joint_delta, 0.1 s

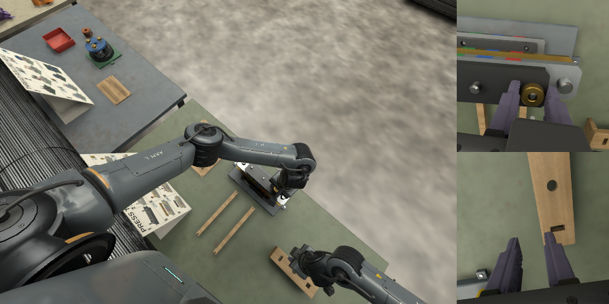R joints 68 52 -123 120 -49 -35 69, 250 -250 131, 0 0 -100, -99 17 0, 29. L joints 59 -4 -86 60 -78 -30 134, 434 -65 156, 0 0 -100, -27 -96 0, 33. Torso joints 612. Base. Camera 206 31 939, 30 20 -93, 56 -83 0

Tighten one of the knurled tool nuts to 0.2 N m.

L500500501500500498504500 B500500500
